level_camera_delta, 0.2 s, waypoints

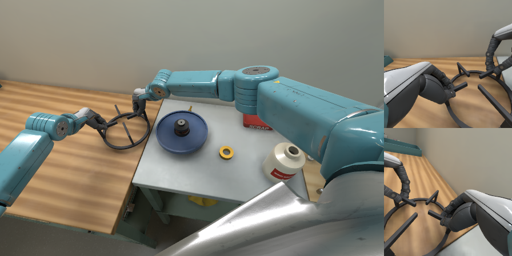R -218 522 488, -34 92 -21, -51 1 86, 1, tips 15 37 124, 23 54 126, 6 54 125. L -336 523 418, 37 91 21, 51 0 -86, 2, tips 15 -38 124, 21 -55 125, 5 -55 125. Base. Head -28 52. Camera 607, 0 79 61, 100 0 0

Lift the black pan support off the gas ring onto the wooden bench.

R501511500500500500499t505534482i496479490m498483489 L501511500500500500499t506466482i498524487m500513493 B500500500
